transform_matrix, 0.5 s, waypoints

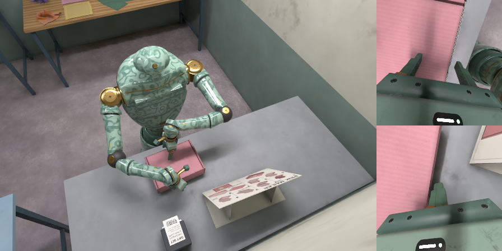R 570 -62 853, 1 35 -94, 91 38 15, 0. L 371 -67 886, 10 -25 -96, -99 5 -12, 81. Base. Camera 935 -220 2039, -49 25 -84, 44 90 1
right matrix: -0.405 0.914 0.013 0.570 0.860 0.376 0.346 -0.062 0.311 0.152 -0.938 0.853; gripper: 0.000
left matrix: -0.079 -0.992 0.099 0.371 -0.967 0.053 -0.248 -0.067 0.241 -0.116 -0.964 0.886; gripper: 0.081
base: 0.000 0.000 0.000

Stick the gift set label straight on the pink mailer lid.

right matrix: -0.406 0.914 0.010 0.570 0.860 0.378 0.342 -0.061 0.309 0.148 -0.940 0.963; gripper: 0.004
left matrix: -0.079 -0.992 0.098 0.371 -0.967 0.052 -0.248 -0.067 0.241 -0.115 -0.964 1.022
